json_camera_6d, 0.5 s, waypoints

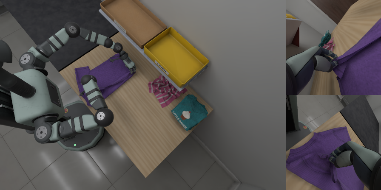R -346 -39 1129, 13 54 83, -59 -63 50, 0, tips 12 39 101, 14 50 105, 3 47 104, -11 43 102. L -85 -178 1225, 17 48 86, -70 -56 45, 0, tips 14 -40 101, 23 -47 105, 3 -45 105, -11 -41 102. Base. Camera 1963, 6 -32 -95
{"right": {"position": [-0.346, -0.039, 1.129], "rotation": [-0.794, 0.559, -0.239, -0.595, -0.631, 0.498], "gripper": 0.000, "thumb": [0.012, 0.039, 0.101], "index": [0.014, 0.050, 0.105], "middle": [0.003, 0.047, 0.104], "ring": [-0.011, 0.043, 0.102]}, "left": {"position": [-0.085, -0.178, 1.225], "rotation": [-0.693, 0.679, -0.243, -0.701, -0.556, 0.446], "gripper": 0.000, "thumb": [0.014, -0.040, 0.101], "index": [0.023, -0.047, 0.105], "middle": [0.003, -0.045, 0.105], "ring": [-0.011, -0.041, 0.102]}, "base": [0.000, 0.000, 0.000]}

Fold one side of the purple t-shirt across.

{"right": {"position": [-0.364, -0.046, 1.164], "rotation": [-0.792, 0.564, -0.235, -0.586, -0.594, 0.551], "gripper": 0.000, "thumb": [0.016, 0.059, 0.090], "index": [0.016, 0.032, 0.098], "middle": [0.004, 0.040, 0.101], "ring": [-0.011, 0.044, 0.102]}, "left": {"position": [-0.090, -0.179, 1.235], "rotation": [-0.701, 0.670, -0.243, -0.686, -0.542, 0.485], "gripper": 0.000, "thumb": [0.016, -0.060, 0.090], "index": [0.016, -0.031, 0.097], "middle": [0.004, -0.038, 0.101], "ring": [-0.011, -0.042, 0.102]}, "base": [0.000, 0.000, 0.000]}
